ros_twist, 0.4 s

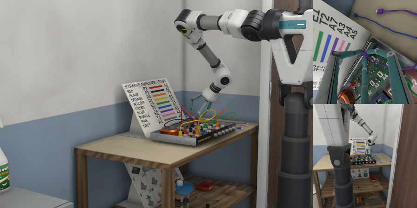R -116 -717 905, 17 -60 -78, -21 75 -63, 15, tips 0 -16 199, 12 5 198, -12 6 199. Base. Camera 1645 1029 1345, -65 -75 -15, -76 65 0

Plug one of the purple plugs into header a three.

twist: {linear: {x: -0.001, y: 0.002, z: -0.008}, angular: {x: -0.52, y: -0.16, z: 0.00}}
gripper: {position: 0.013}
thumb: {thumb_x: 0.000, thumb_y: 0.000, thumb_z: 0.000}
index: {index_x: 0.005, index_y: 0.001, index_z: 0.003}
middle: {middle_x: -0.006, middle_y: 0.003, middle_z: 0.004}
cmd_vel: {linear: {x: 0.000, y: 0.000}, angular: {z: 0.000}}
